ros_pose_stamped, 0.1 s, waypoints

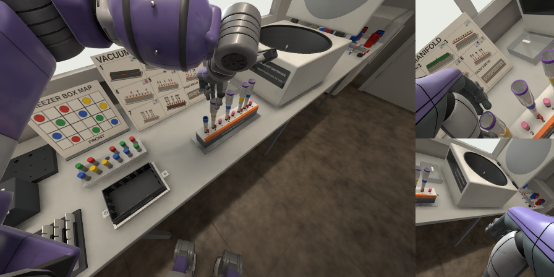R 358 -352 1114, 0 0 -100, 100 0 0, 96, tips 15 -12 123, 21 106 124, 4 106 125, -13 107 122. L 524 69 959, -1 -1 -100, -81 -58 1, 35, tips 14 -22 125, 24 -72 125, 6 -72 125, -10 -41 63. Base. Head 12 54. Camera 174 15 1244, 57 12 -81, 21 -98 0
right_pose: {position: {x: 0.3580, y: -0.3518, z: 1.1141}, orientation: {x: 0.707, y: 0.707, z: 0.000, w: 0.000}}
right_gripper: {position: 0.0960}
right_thumb: {thumb_x: 0.0149, thumb_y: -0.0121, thumb_z: 0.1231}
right_index: {index_x: 0.0211, index_y: 0.1057, index_z: 0.1242}
right_middle: {middle_x: 0.0040, middle_y: 0.1063, middle_z: 0.1253}
right_ring: {ring_x: -0.0125, ring_y: 0.1067, ring_z: 0.1216}
left_pose: {position: {x: 0.5237, y: 0.0686, z: 0.9588}, orientation: {x: 0.890, y: -0.456, z: -0.001, w: 0.006}}
left_gripper: {position: 0.0349}
left_thumb: {thumb_x: 0.0144, thumb_y: -0.0219, thumb_z: 0.1247}
left_index: {index_x: 0.0239, index_y: -0.0716, index_z: 0.1251}
left_middle: {middle_x: 0.0061, middle_y: -0.0720, middle_z: 0.1253}
left_ring: {ring_x: -0.0098, ring_y: -0.0413, ring_z: 0.0634}
base: {forward: 0.0000, left: 0.0000, turn_left: 0.000}
head: {pan: 0.208, tilt: 0.948}

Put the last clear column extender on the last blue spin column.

right_pose: {position: {x: 0.3588, y: -0.3520, z: 1.1140}, orientation: {x: 0.707, y: 0.707, z: 0.000, w: 0.000}}
right_thumb: {thumb_x: 0.0149, thumb_y: -0.0120, thumb_z: 0.1231}
right_index: {index_x: 0.0211, index_y: 0.1056, index_z: 0.1243}
right_ring: {ring_x: -0.0126, ring_y: 0.1067, ring_z: 0.1216}
left_pose: {position: {x: 0.5237, y: 0.0686, z: 0.9589}, orientation: {x: 0.890, y: -0.456, z: 0.000, w: 0.000}}
left_thumb: {thumb_x: 0.0145, thumb_y: -0.0217, thumb_z: 0.1248}
left_middle: {middle_x: 0.0061, middle_y: -0.0711, middle_z: 0.1253}
left_ring: {ring_x: -0.0097, ring_y: -0.0413, ring_z: 0.0648}
base: {forward: -0.0003, left: 0.0002, turn_left: 0.000}
head: {pan: 0.211, tilt: 0.947}
